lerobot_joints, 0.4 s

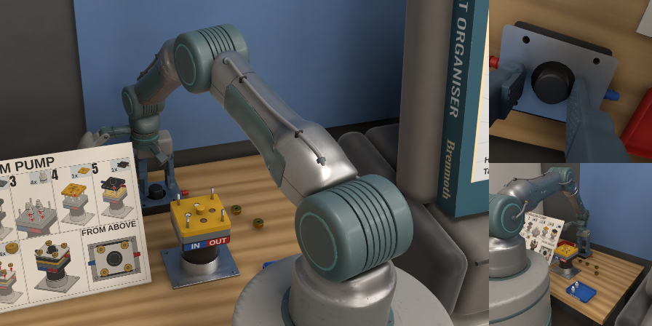R joints -17 74 61 0 45 13, 699 201 42, 0 0 -100, -7 100 0, 46. Torso joints 378. Base. Camera -619 366 1086, 77 -24 -59, -26 -96 5
{"j1.pos": -16.7, "j2.pos": 73.7, "j3.pos": 61.1, "j4.pos": 0.0, "j5.pos": 45.1, "j6.pos": 12.9, "grip.pos": 51, "t1.pos": 377.6, "forward.pos": 0.0, "left.pos": 0.0, "turn_left.pos": 0.0}

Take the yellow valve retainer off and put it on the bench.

{"j1.pos": -16.7, "j2.pos": 65.4, "j3.pos": 65.9, "j4.pos": 0.0, "j5.pos": 48.6, "j6.pos": 12.8, "grip.pos": 51, "t1.pos": 377.7, "forward.pos": -0.1, "left.pos": 0.1, "turn_left.pos": 0.0}
